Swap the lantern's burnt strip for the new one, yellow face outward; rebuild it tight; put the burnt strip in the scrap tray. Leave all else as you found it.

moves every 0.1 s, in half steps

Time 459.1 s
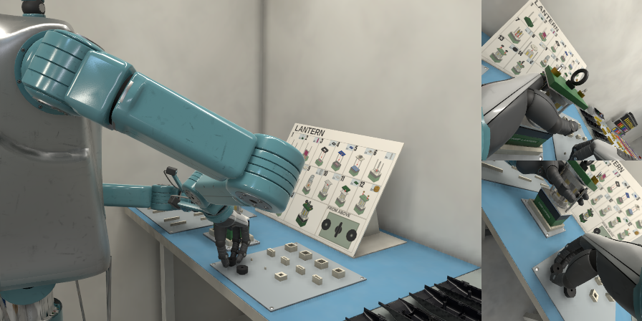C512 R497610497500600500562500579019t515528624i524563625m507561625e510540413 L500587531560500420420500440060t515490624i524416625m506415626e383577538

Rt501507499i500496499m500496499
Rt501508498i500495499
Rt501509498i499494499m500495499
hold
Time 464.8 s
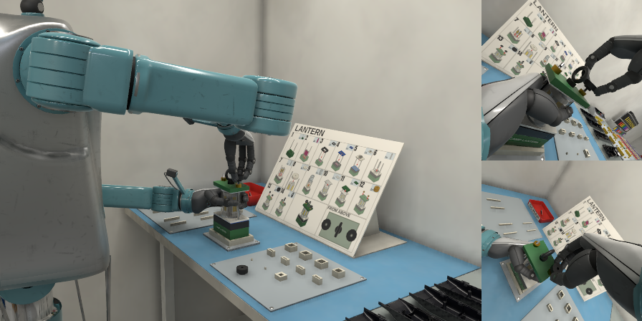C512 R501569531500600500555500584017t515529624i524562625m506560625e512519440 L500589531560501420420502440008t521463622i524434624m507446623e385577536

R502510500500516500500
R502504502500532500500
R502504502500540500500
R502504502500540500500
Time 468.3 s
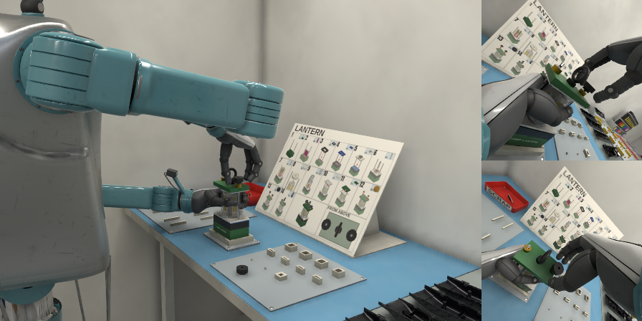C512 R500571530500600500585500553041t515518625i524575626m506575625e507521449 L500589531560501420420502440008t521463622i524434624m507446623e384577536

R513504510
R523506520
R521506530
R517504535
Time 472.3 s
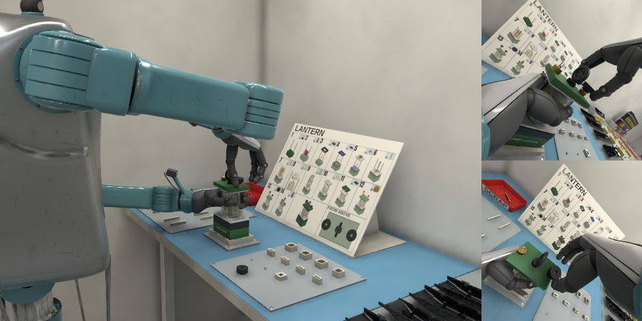C512 R503572531500600500585500553042t509518624i524575626m506575625e507522449 L500589531560501420420502440008t521463622i524434624m507446622e385577536

R487496496t507499501
R498500498t503501500
hold
hold
hold
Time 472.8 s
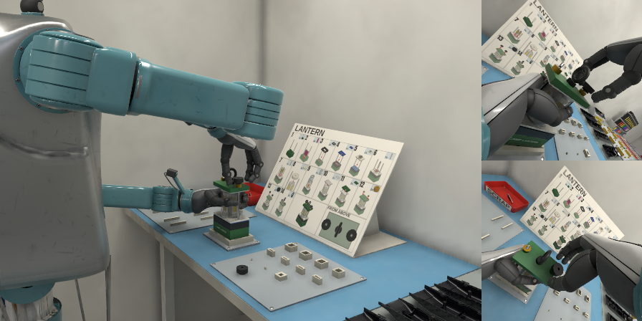C512 R501572531500600500585500553042t515518624i524575626m506575625e507522449 L500589531560501420420502440008t521463622i524434624m507446622e385577536

R511504510
R517504517
R517504529
R515502535
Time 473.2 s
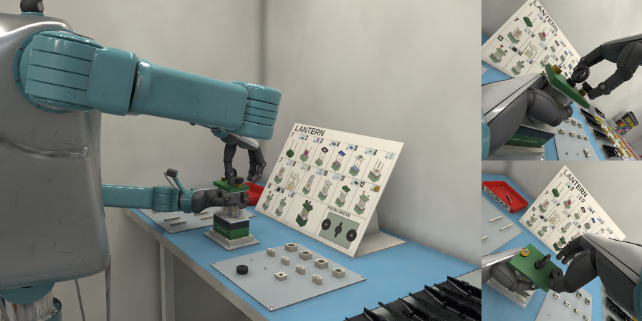C512 R503572533500600500585500553044t514516624i524575626m506575625e506522450 L500589531560501420420502440008t521463622i524434624m507446623e385577536

R525502534t501506500
R537502524t501509500
R548502502t499511499
R548502481t497510499
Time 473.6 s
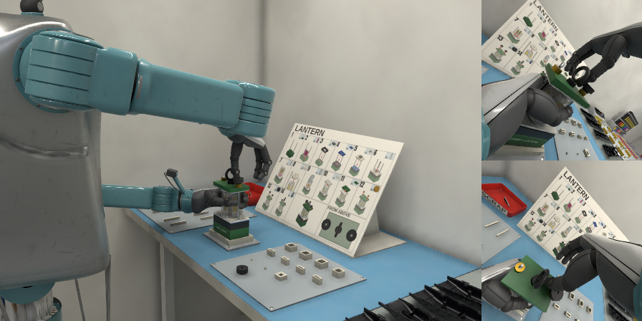C512 R508572538500600500585500553042t520518625i524575626m506575625e504521453 L500589531560501420420502440008t521463622i524434624m507446623e385577536

R530504462t494506499e524496463
R499504457t495501500
R476502472t499497500
R463502490t500496500
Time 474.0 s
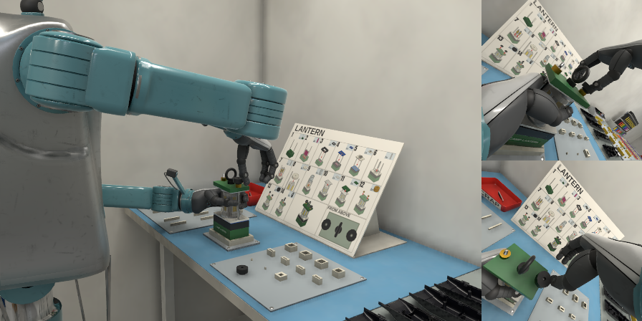C512 R510572531500600501585499553037t514523624i524575626m506575625e508521446 L500589531560501420420502440008t521463622i524434624m507446622e385577536

R465502506t501495500
R470502519t503496501
R482502534t506496501
R499500542t508500501
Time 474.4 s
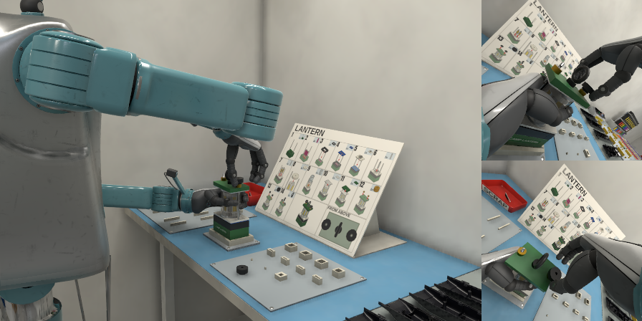C512 R504573532500600500585500553044t509516624i524575626m506575625e506522450 L500589531560501420420502440008t521463622i524434624m507446622e385577536

R520500538t509504500
R536500526t506509500
R546502504t502511499
R547502483t498511499e518492479
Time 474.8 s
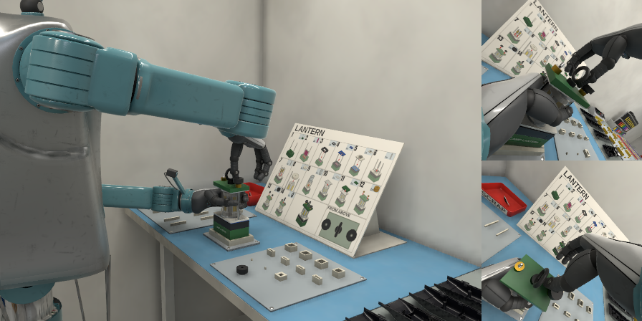C512 R508572538500600500585500553044t523516625i524575626m506575625e504522453 L500589531560501420420502440008t521463622i524434624m507446623e385577536

R530502464t494508499
R503502458t492503500
R476502472t495499500
R463502490t497497501
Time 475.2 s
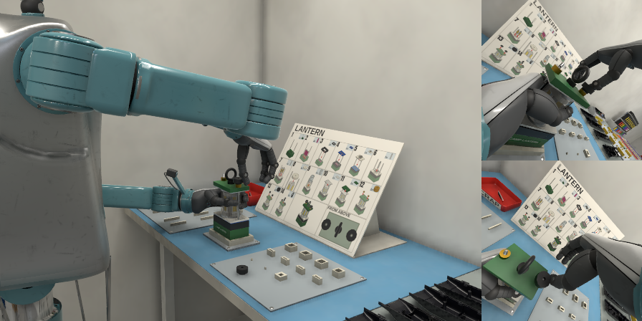C512 R510572531500600501585499553035t515525624i524575626m506575625e508521446 L500589531560501420420502440008t521463622i524434624m507446622e384577537

R464504508t499495501
R470502519t501493501
R482502534t505493501
R497502542t509496501
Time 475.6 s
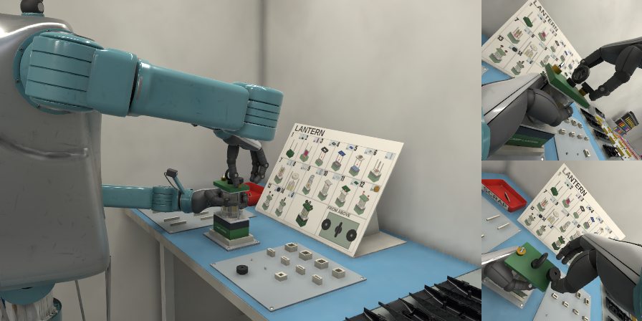C512 R504573533500600500585500553045t507515624i524575626m506575625e506522450 L500589531560501420420502440008t521463622i524434624m507446622e384577537

R518502539t511502500
R536500528t510509500
R548500506t505512499
R547500485t499512499e516490478
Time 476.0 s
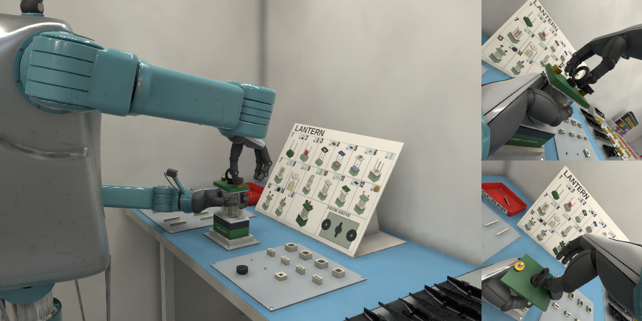C512 R507573538500600500585500553048t522512625i524575626m506575625e504522453 L500589531560501420420502440008t521463622i524434624m507446623e385577536

R530502466t495510499
R505504456t492504500
R484504461t493500500
R472504473t495496501
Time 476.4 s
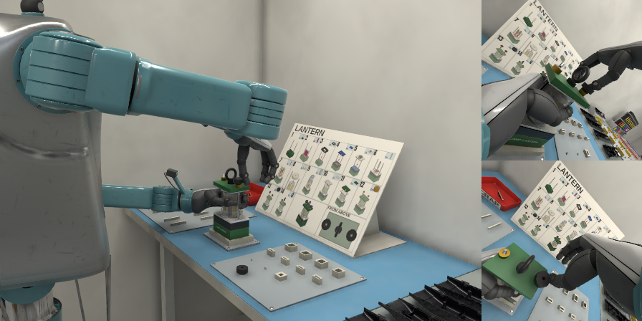C512 R510573530500600501585500553035t517524624i524575626m506575625e508521446 L500589531560501420420502440008t521463622i524434624m507446622e384577536

R467502489t498495501
R465500500
R470498511t500497500
R477498516
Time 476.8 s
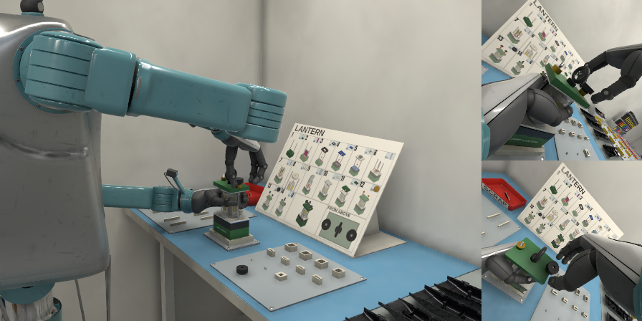C512 R503572529500600500585499553040t515520624i524575626m506575625e508522447 L500589531560501420420502440008t521463622i524434624m507446622e385577536

R487498516
R497500508
hold
hold
hold
